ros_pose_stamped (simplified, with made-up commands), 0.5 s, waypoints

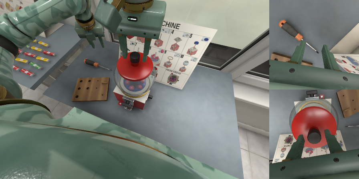R 385 101 283, 1 1 -100, -15 99 1, 50. L 520 371 149, 18 12 -98, 50 -87 -2, 40. Base. Head 21 63. Camera 185 23 478, 42 16 -89, 37 -93 0
right_pose: {position: {x: 0.3850, y: 0.1009, z: 0.2833}, orientation: {x: -0.075, y: 0.997, z: 0.003, w: 0.004}}
right_gripper: {position: 0.0498}
left_pose: {position: {x: 0.5200, y: 0.3710, z: 0.1489}, orientation: {x: -0.961, y: -0.255, z: -0.101, w: 0.036}}
left_gripper: {position: 0.0398}
base: {forward: 0.0000, left: 0.0000, turn_left: 0.000}
head: {pan: 0.375, tilt: 1.103}

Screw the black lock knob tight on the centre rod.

right_pose: {position: {x: 0.4065, y: 0.0419, z: 0.3179}, orientation: {x: -0.260, y: 0.965, z: -0.016, w: -0.003}}
left_pose: {position: {x: 0.5200, y: 0.3708, z: 0.1490}, orientation: {x: -0.961, y: -0.255, z: -0.101, w: 0.036}}
base: {forward: 0.0001, left: 0.0000, turn_left: 0.000}
head: {pan: 0.374, tilt: 1.103}
